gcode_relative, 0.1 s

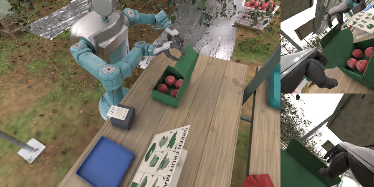R 605 -28 318, 87 5 -49, 48 3 87, 31, tips 15 23 124, 23 69 125, 3 69 125. L 508 189 217, 38 -18 -91, -82 38 -42, 59, tips 15 -10 124, 22 -84 125, 4 -84 125. Base. Camera 763 -667 810, -35 52 -78, 87 49 -6

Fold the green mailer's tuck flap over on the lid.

T1 G91 G1 X0.8 Y-0.1 Z9.9 A-0.3 B4.7 C-0.4 S56.9
T1 M100 (middle) -0.1 1.7 -0.1
T2 G91 G1 X0.0 Y0.0 Z0.0 A0.0 B0.0 C0.0 S59.6
